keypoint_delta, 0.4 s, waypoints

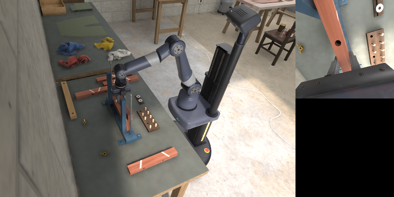R -107 865 934, 0 100 1, 90 0 43, 28. Base. Camera 1789, 5 67 75, 100 -7 0

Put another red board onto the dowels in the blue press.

R499525501522500508475501485 B500500500
